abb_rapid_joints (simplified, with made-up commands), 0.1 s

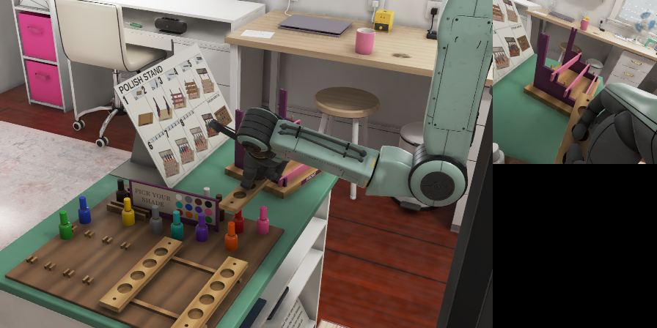R joints 20 -8 110 -42 -97 105, 379 -262 111, 22 -19 -96, -60 -80 2, 1, tips 22 42 129, 24 69 131, 8 54 76, -13 52 68. Torso joints 706. Base. Camera 480 900 803, -6 -87 -48, -100 6 2
MoveAbsJ [19.6,-7.6,109.9,-41.6,-96.9,105.5], v10, fine, tool0;
g_MoveTo 0.8;
Set_thumb [21.7,41.6,129.1];
Set_index [24.2,69.1,131.3];
Set_middle [7.9,53.8,76.1];
Set_ring [-13.3,52.1,67.5];
Set_torso [705.9];
Set_base [0.0,0.0,0.0];

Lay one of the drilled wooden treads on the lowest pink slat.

MoveAbsJ [28.0,-8.4,110.0,-40.9,-91.7,101.0], v400, fine, tool0;
g_MoveTo 0.0;
Set_thumb [22.9,49.5,125.7];
Set_index [25.8,61.0,127.0];
Set_middle [7.9,53.6,76.3];
Set_ring [-13.3,52.2,67.5];
